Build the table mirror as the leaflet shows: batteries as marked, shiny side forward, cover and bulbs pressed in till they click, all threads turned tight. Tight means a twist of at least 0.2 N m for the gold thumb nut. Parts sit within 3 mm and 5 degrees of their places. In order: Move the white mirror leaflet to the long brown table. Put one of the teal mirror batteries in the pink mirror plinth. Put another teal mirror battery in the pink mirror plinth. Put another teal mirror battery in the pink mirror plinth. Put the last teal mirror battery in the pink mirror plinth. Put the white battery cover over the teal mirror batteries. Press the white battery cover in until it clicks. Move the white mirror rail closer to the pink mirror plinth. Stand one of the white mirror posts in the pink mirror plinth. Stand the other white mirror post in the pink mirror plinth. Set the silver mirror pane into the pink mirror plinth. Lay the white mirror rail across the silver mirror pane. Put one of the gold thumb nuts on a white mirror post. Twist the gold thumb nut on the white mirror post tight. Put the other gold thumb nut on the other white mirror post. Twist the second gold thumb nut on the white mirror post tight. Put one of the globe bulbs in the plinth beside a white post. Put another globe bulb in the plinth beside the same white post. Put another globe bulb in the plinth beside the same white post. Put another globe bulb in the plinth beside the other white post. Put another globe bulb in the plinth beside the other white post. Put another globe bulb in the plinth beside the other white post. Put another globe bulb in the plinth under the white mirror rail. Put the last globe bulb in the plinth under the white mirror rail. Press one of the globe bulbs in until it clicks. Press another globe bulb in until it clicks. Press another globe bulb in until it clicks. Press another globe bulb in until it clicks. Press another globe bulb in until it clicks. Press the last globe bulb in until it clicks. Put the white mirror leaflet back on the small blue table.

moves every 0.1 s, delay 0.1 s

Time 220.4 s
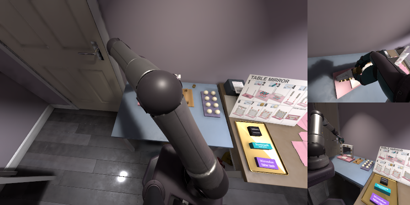C558 R480622383500600501576500565017t514530624i524562625m505563625r490543556l478542551e505550287

Rt506514496i499494498m500494498
R501498498t500499500i500501500m500501500
Rt500498500i500503500m500503500
Rt500496500i500505500m500505500
Rt501490499i500511500m500510500r500499502l500499501
R500499499t502490499i500510500m501507500r500498506l500498505
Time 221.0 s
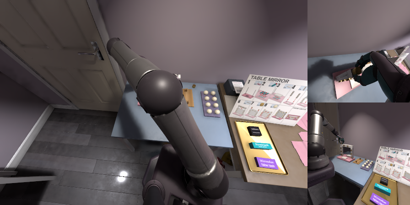C558 R480622383500600501576500565024t513527625i524565625m505566625r490543556l478542551e505550287

Rt501494500i500505500r500498504l500499504
Rt501500500r500498506l501499506
Rt500503500i499500500r500499506l501499505
Rt501509499i499497500m500496499r500499504l501499503
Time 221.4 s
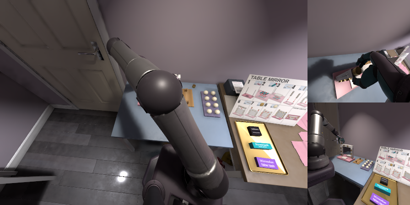C558 R480622383500600501576500565040t515519624i524574625m506573625r490541561l478540555e505550287

R500498498t500502500i499500500m500499500r500500503l500500502
Rt501509499i500496500m500496499r500500499l500500499
R501498498500495500500t500499500i501500500m501500500r500500501l500500501
R501499499500481500500t500498500i501499500m501501500
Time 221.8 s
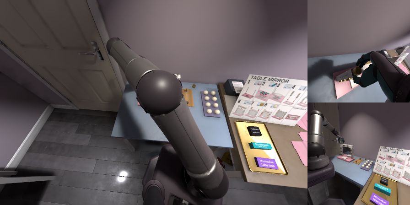C558 R480621383500600501576500565029t516526624i523571625m506570625r490540565l478539559e505550287

R501499499500465500500t499495501
R502499498500455500500
R501499497500451500500
R501499498500450500500
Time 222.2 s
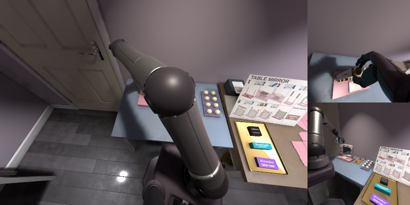C558 R480622383500600500547500588034t515522624i524571625m507572625r490540566l478539560e514543283

R501499498501454500500
R501498499501468500500
hold
hold
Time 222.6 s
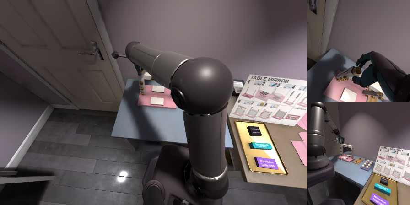C558 R480622383500600500502500600034t515522624i524571625m507572625r490540566l478539560e524538283

hold
hold
R501500499t500503500i500498500m500498500
R501501499t500506500i500496500m500496500
Ri500496500
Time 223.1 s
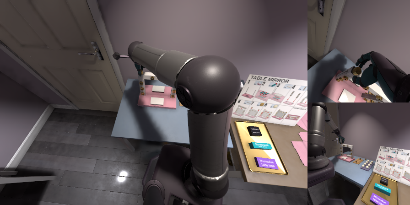C558 R480622383500600500499500600032t515523624i524570625m507571625r490540566l478539560e524538283

R501500499t500505500i500496500m500496500
Rt500504500i500496500m500496500
Rt500499500i500496500m500496500
R501499499500504500500i500495500m500496500
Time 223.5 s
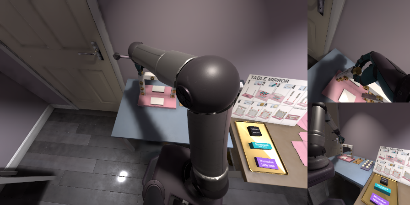C558 R480622383500600500499500600023t515528625i524565625m507566625r490540566l478539560e524538283

R501499499500508500500t500506499i499498500m499499500
R500499498500513500500t502519495i499494498m499494498r500500498l501500498
R501499498500518500500t503530489i498489496m499489495r500500497
R501499499500521500500t504531488i498486495m500487494l501500497
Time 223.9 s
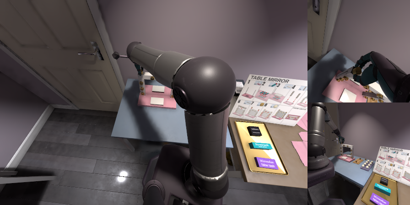C558 R480622383500600500509500600019t515529624i524564625m506564625r490540565l479539559e521539282

R501498500500523500500t504530488i497485495m500486494r500500497l501500497
R501498500500524500500r500500497
R501498499501524500500t507530488m499485494r500500497l500500498
R502499499501524500500r500500497l500500498
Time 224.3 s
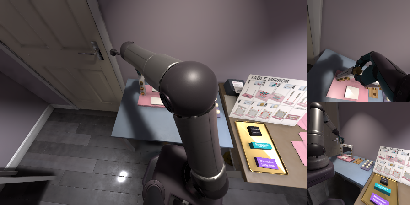C558 R480622383500600500534501594017t510531624i524562625m507564625r490540562l479539555e515542283

R502499498500522500500
R503499498500518500500t512530488m498484493r500501497l500501498
R503498498500513499500
R503498498500509499500t516530488l500501498
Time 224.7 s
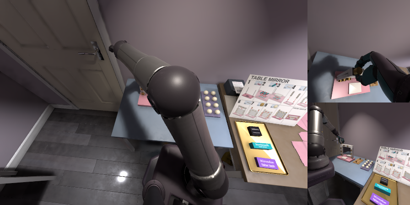C558 R480622383499600500554500584016t507531623i524561625m506565625r490540558l479540553e510545284

R501499498500499500500
Rt517530488r500501499l500501499
hold
hold
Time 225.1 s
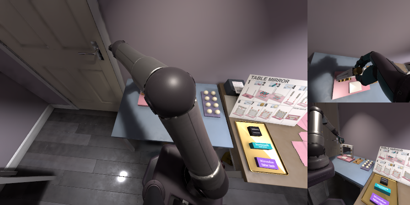C558 R480622383499600501555500584016t508531623i524561625m505565625r490541557l478541552e510545284

Rt517530487i497487495r499501499l500501499
Rt514525491i498490496m501487494
R501498499t505510498i499496499m500495498r500501500l501500500
Rt499499500i500501500m500501500r501499501l500499501
R501498499t499497500i500503500m499503500
Rt500495500i500505500m499504500
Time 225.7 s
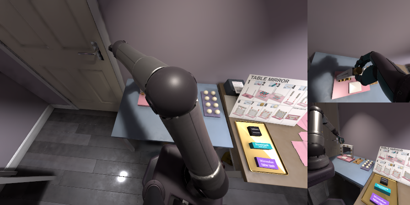C558 R480622383499600500554500584020t508529624i525563625m505566626r491542557l478541551e510545284

Rt504489500i500511500m500510500r499500503l501499503
Rt506491500i499510500m501506500r499499504
Rt505495500i499506500
Rt503499500r500498503l500499505
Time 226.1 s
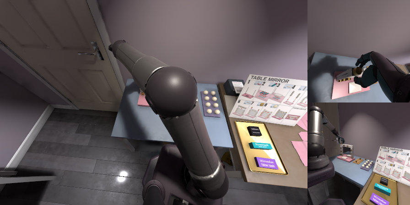C558 R480622383499600500555500584039t512520624i524573625m505574625r490541560l479540554e510545284

Rr500499503
R501498498r500500502
R501488499t501501501r500500502
R503476500t501500501r500500502l501500501
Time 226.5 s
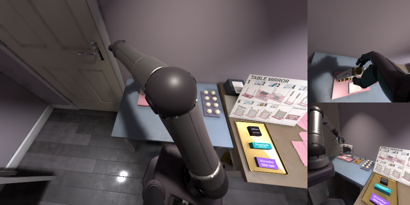C558 R480622383499600500555500584039t514520624i524574625m506574625r490540563l478539559e510545284

R515469505500502501500i500501500r500500502
R530469510500504501500
R549481516500507501500r500501501
R562496520500507500500
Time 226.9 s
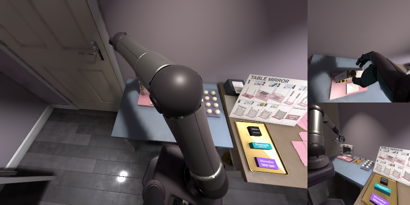C558 R485613386499600500557500582039t515520625i524574625m506574625r490539565l479539559e514543284

R570512521500508500500
R572523519500507500500
R572530517500507500500
R571533515500506500500
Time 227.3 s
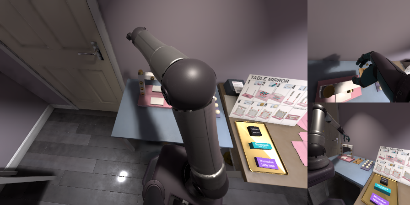C558 R508617393499600500564501577039t515520625i524575625m506574625r490540566l479539559e520543288

R571535513500506500500
R571536512500506500500
R571537511501506500500
R570538510501506500500
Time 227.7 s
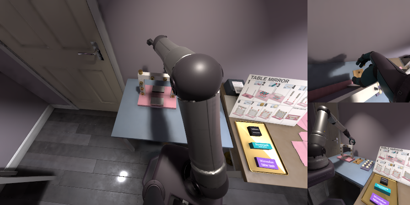C558 R531629398499600500569501572039t515520625i524575625m506574625r490540566l479539559e524545294

R569540509500506500500
R568541510500505499500
R567543509500505499500
R566545509501504499500
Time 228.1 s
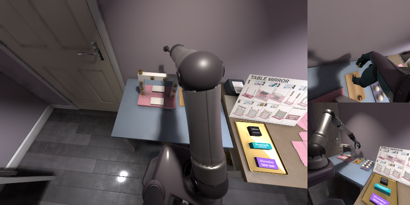C558 R553642402499600500573501568039t515520625i524575625m506574625r490540566l479539559e530550303

R564547508501504500500
R562549508501504500500
R556548507
R549546506500503499500
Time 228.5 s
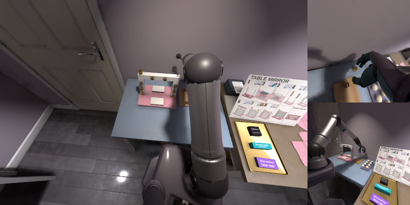C558 R574658405499600500577501564039t515520625i524575625m506574625r490540566l479539559e537559314

R535541504
R521535502
R510523500
hold
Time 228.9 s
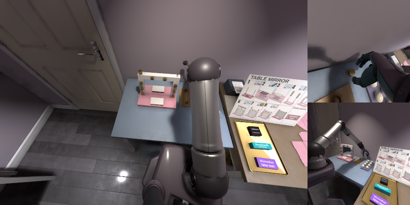C558 R585672407500600500578500563039t515520625i524575625m506574625r490540566l479539559e541568320

R502503499
hold
hold
R502507499
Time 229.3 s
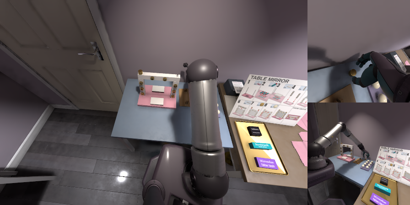C558 R586674407500600500578500563039t515520625i524575625m506574625r490540566l479539559e541568321

R503515499
R503521499
R502521499
R501516499
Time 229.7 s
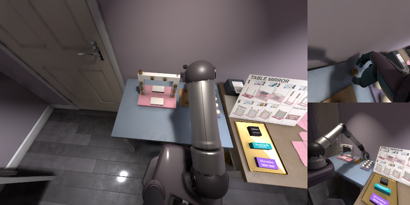C558 R587679407500600500578500563039t515520625i524575625m506574625r490540566l479539559e541572323

R500512499t500506500i500496501m500495500
R500507499
R500505498t500506500i500495500m500495500
Rt500506500i500493500m500495500
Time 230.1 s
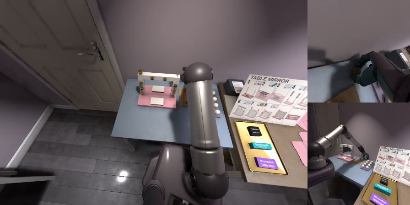C558 R587683407500600500578500563030t515525625i524571626m506569625r490540566l479539559e540574324

Rt500506500i500493500m500495500
Rt500506500i500494500m501495500
Rt500507500i500493500m501495500
Rt500502499i500498499m500495500
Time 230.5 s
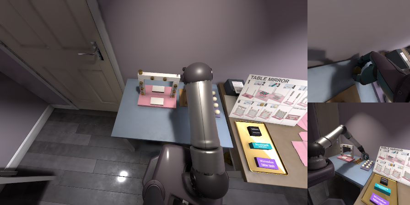C558 R587683407500600500578500563022t515528626i524565626m507564626r490540566l479539559e540574324

Rt500508498i499496499m500498499
Rt501515495i499494497m499496497r500500498l500501498
Rt502522493i498490497m500494496r500500497l500500497
R500493499m500493497
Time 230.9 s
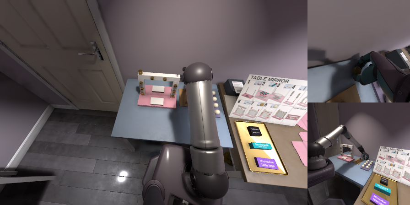C558 R587683407500600500578500563019t515529625i524564626m506563625r490540564l479539558e540574324

R500480499500499499500r500500497l501500497
R495464496499493499500t502519494i498489497m499492497r500500497
R488452491497484498500t502513497i499491498m499494498l501501498
R481444485495474497500r500500497l500500498
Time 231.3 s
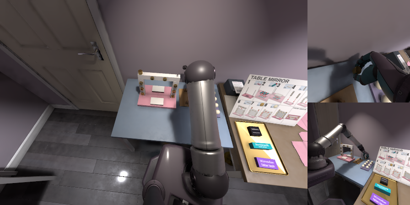C558 R585674405501600499573500568019t515530625i524565626m506563625r490540561l479540555e541567320

R475438482493467496500l500500498
R471436480491463495500t501515496r500501497l500500498
R470437479490462496500t501516495i498491497l500501498
R470440478489462496500t502518495i498490497m500494498
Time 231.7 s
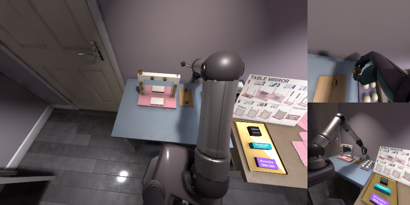C558 R576654400508599491542504591019t515529625i524564626m506563625r490541558l479540552e550550306

R470443478488463497500t502519494i498489496m500493497r499501499l500501499
R468444478486463497500l500501499
R466444477484462498500r500501499
R463446475483461500500r500501499
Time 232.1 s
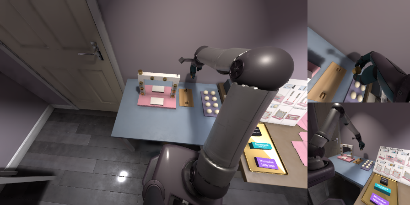C558 R566636392518597482502518598019t515530625i524564626m506563625r490542557l478541551e559542294

R460449474481458502500
R459455475481456505500e520502497
R460461479483454508500
R464468482486453512500
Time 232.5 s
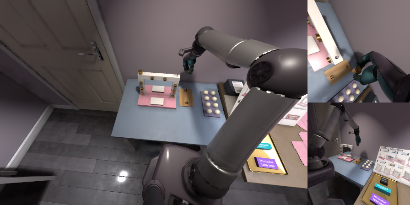C558 R553621384527593474456536582018t515530625i524564626m506563625r490542556l478541551e565541291

R468472486488452516500
R473476488491452518500
R477480491493452519500
R481483492495452519500
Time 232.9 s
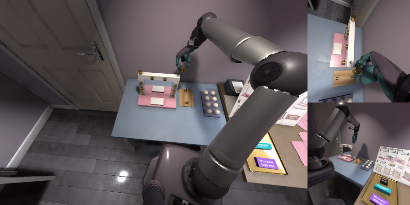C558 R543612380524594478415532542018t515530625i524564626m506563625r490542556l478541551e571547297

R485487493497452519500
R488491493500452519500
R492496493502452518500
R495502493505454517500
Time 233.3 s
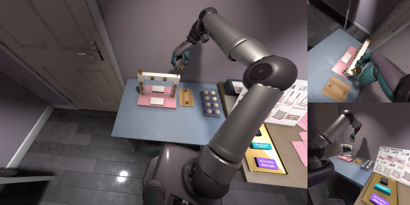C558 R538609379514598488401513489018t515530625i524564626m506563625r490542556l478541551e576556305

R499508494506457515500
R501515495506465512500
R502521497505475509500
R501521498503486505500
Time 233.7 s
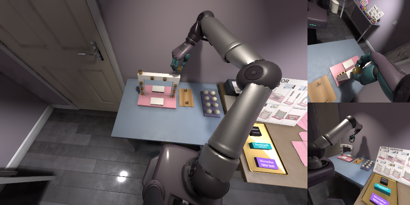C558 R537613378502600498414501449018t515530625i524564626m506563625r490542556l478541551e578563310

R501514498
hold
hold
hold
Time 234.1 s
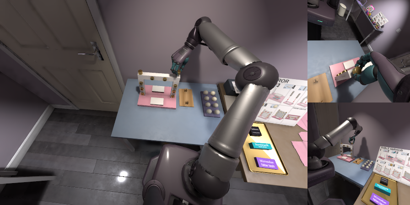C558 R537617378500600499417500444018t515530625i524564626m506563625r490542556l478541551e579564311

R501500499
R501502499500500501500
R501504499
R501505499499500502500
R500506499
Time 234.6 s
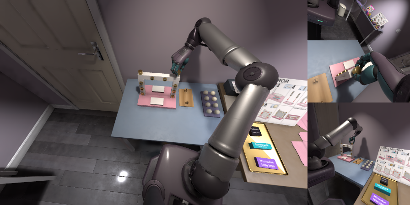C558 R537618378499600499417499444018t515530625i524564626m506563625r490542556l478541551e579565311

R500506499
R500506499
R501506499
R501505498
